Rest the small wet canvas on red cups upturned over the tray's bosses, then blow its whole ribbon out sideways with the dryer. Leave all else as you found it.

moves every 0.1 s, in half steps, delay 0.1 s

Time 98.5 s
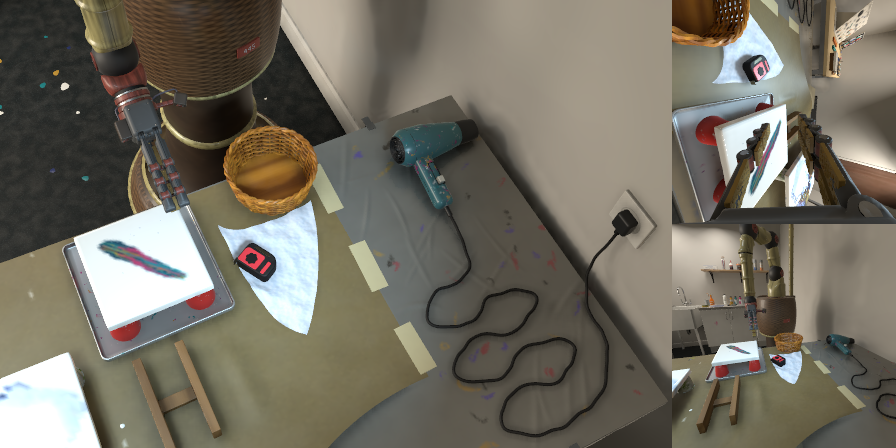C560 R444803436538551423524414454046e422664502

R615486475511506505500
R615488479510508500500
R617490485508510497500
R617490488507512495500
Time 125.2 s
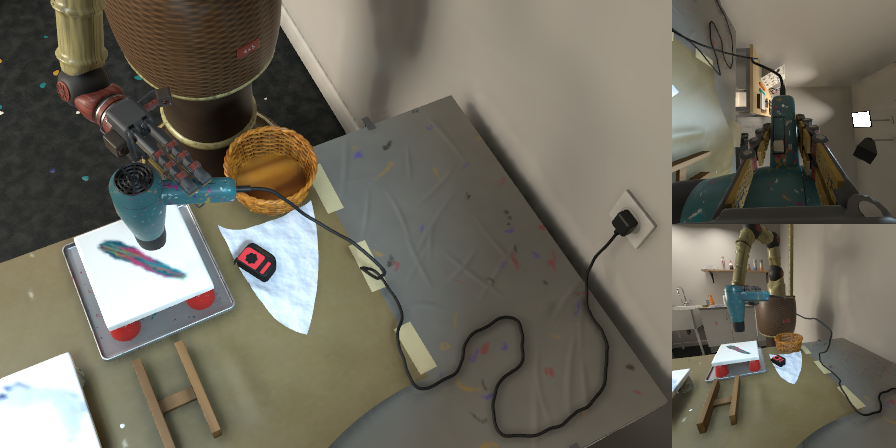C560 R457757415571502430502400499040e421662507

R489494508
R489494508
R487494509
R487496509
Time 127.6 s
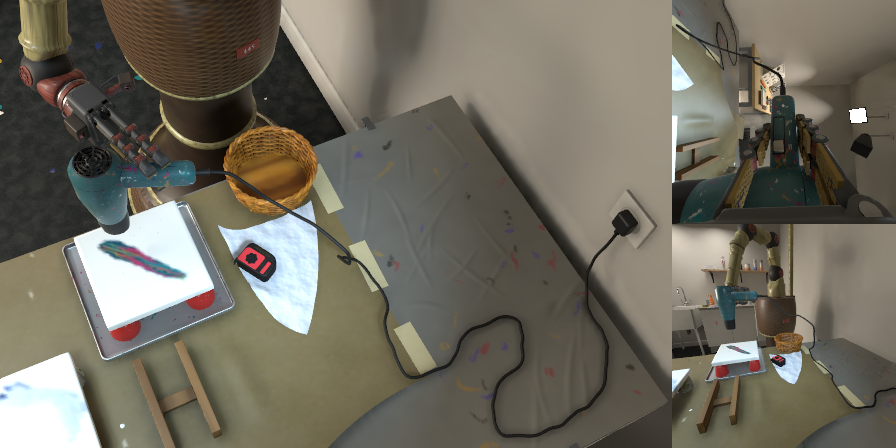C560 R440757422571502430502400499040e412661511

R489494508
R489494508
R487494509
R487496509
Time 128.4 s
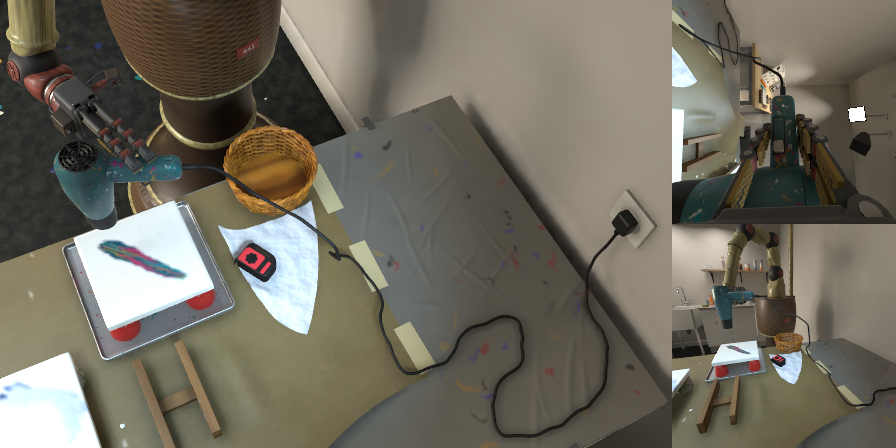C560 R435757424571502430502400499040e408661512

R489496508
R489494508
R489494508
R492496506
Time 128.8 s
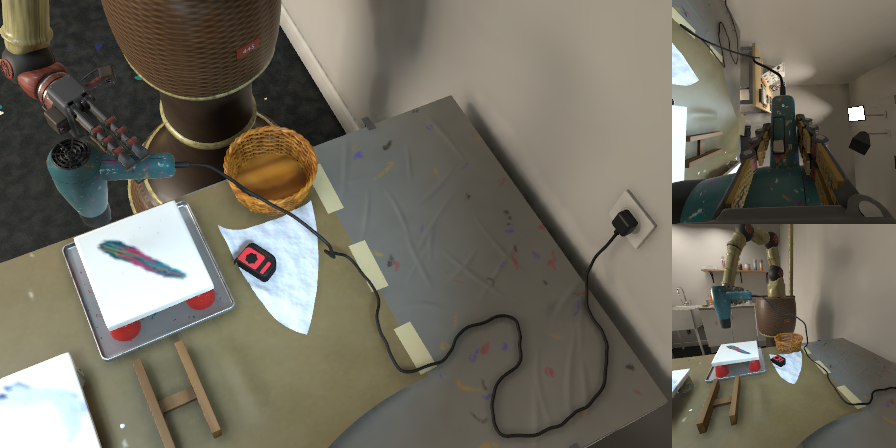C560 R432757425571502430502400499040e407661513

R495496503
hold
hold
hold
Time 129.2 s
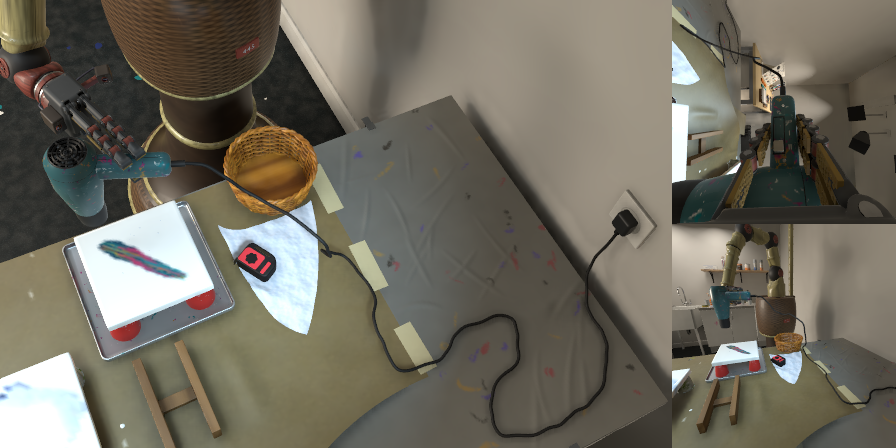C560 R431757426571502430502400499040e406662513

hold
R513496508501502502500
R529496513507506503500
R553496523511510502500
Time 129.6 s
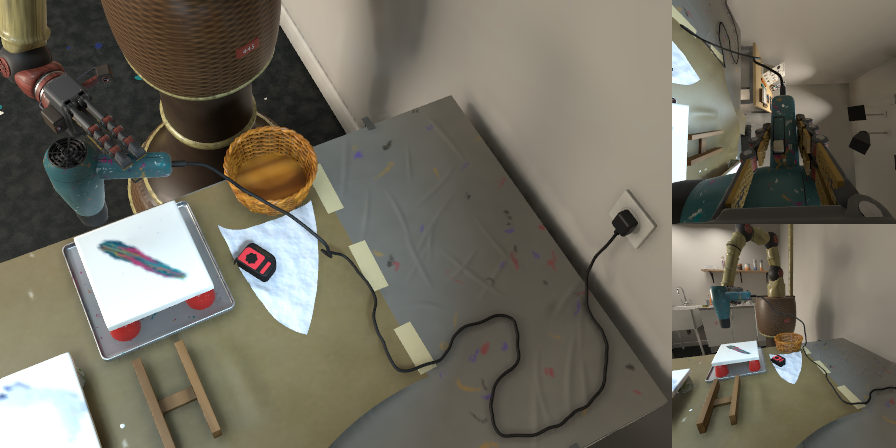C560 R432757426571502430502400498040e407661513

R574496528516514501500
R590500534520516500500e573458541
R596502535523518501500e582458552
R598506538524518500500
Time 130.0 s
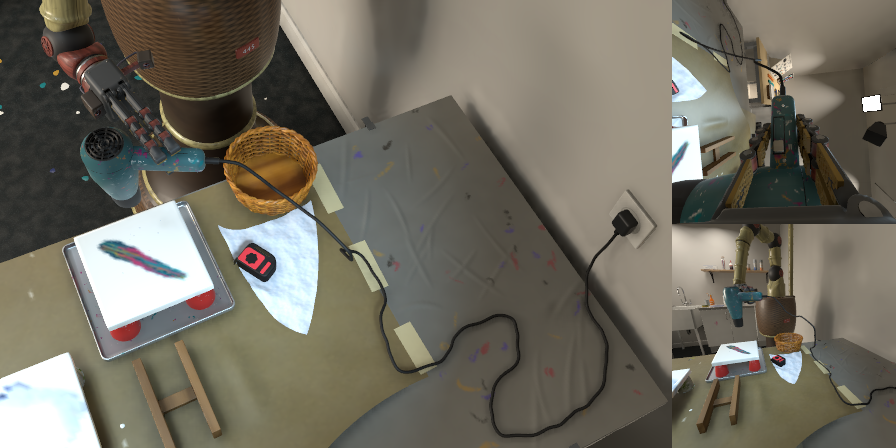C560 R447758431563512423501401486040e419653519

R597506536526518499500
R597512536527518496500
R596512535527518496500
R597514536527518496500
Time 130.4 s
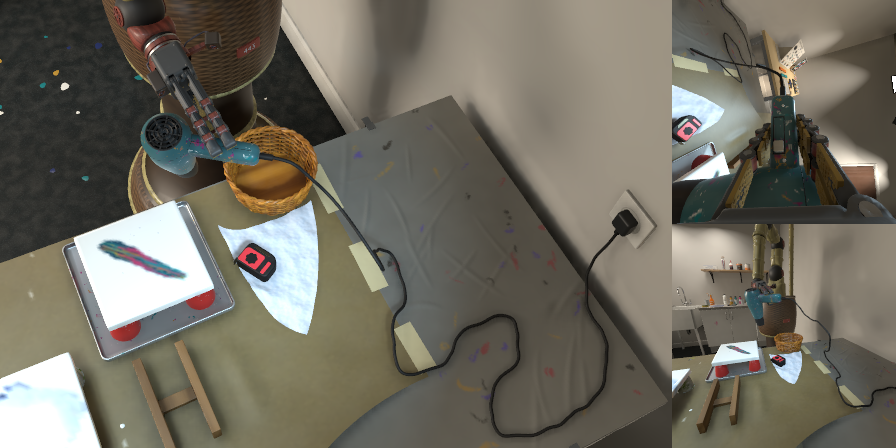C560 R468761438551527418496406467040e437644529

R598514538525518494500
R596518537526520491500
R594522536527520490500
R593524534527518490500
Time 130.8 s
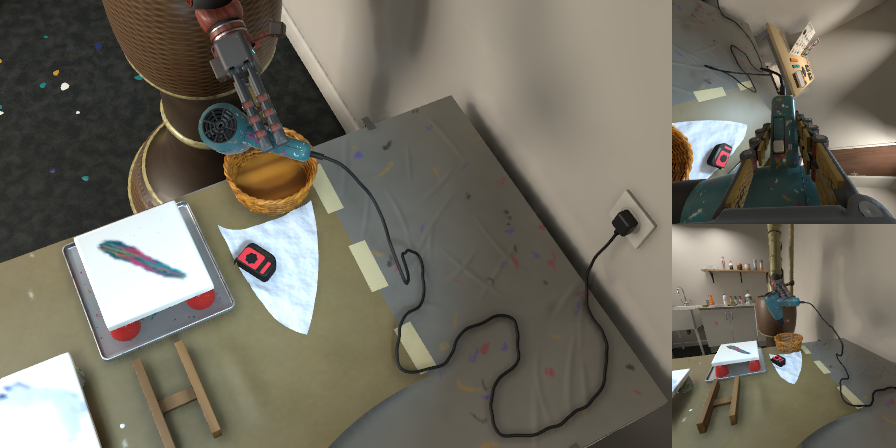C560 R489765445540541418484415450040e451639536

R592524533527518490500
R588528533528520487500
R586532534527520486500
R582534532525520487500
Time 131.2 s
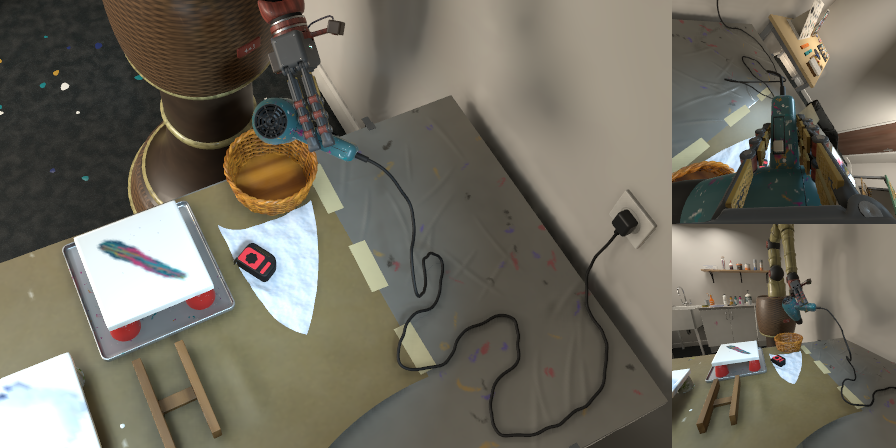C560 R510772452531554422468428438040e464638538

R580536529526520489500
R577540529526522489500
R574542528525522487500
R571544528525520487500
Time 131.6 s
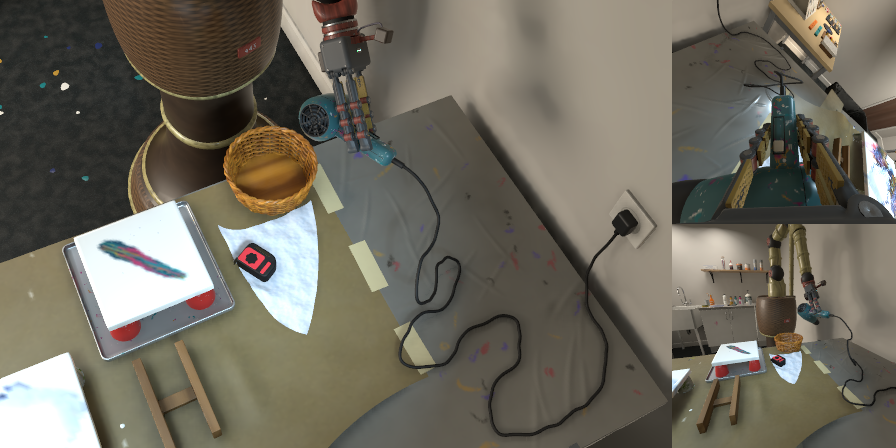C560 R528781459524565428451444433040e478641537

R567546526526520484500
R562550525526520484500
R559552524524520483500
R556556524524520483500
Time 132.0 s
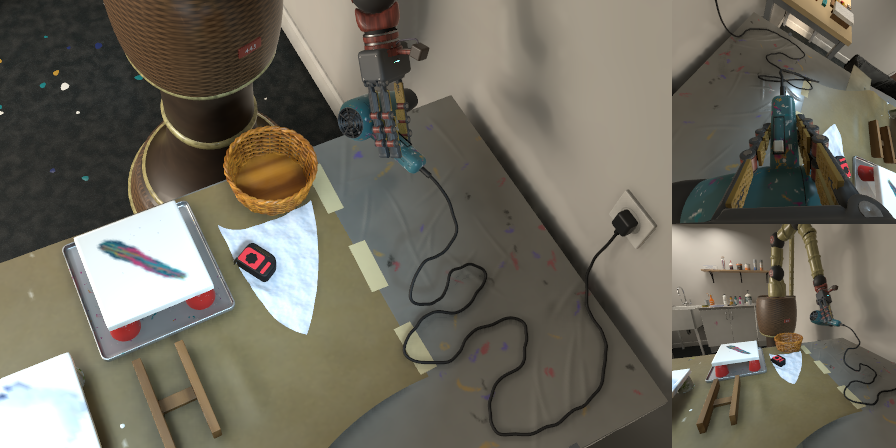C560 R544793464520575437434463434040e492647534

R555562522524520483500
R551570520522520487500
R546576519517518490500
R540580518511518495500
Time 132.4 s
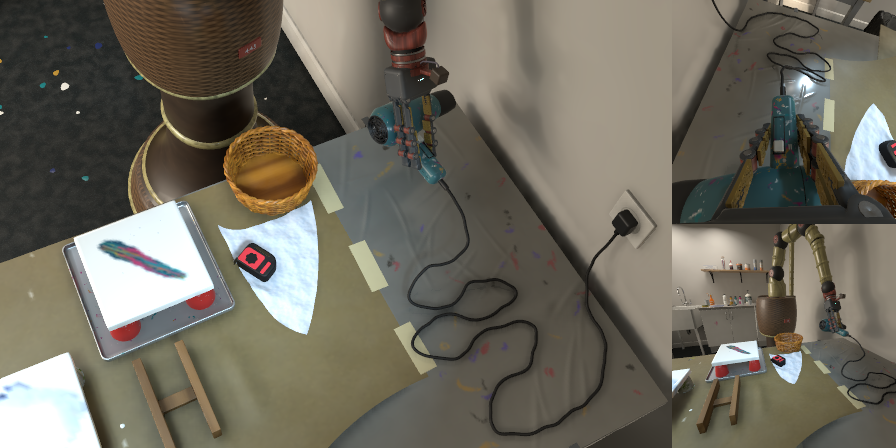C560 R555806468520581446422480441040e503657531

R533578516507518500500
R523570511506514501500
R515558507504510502500
R505542504503506500500
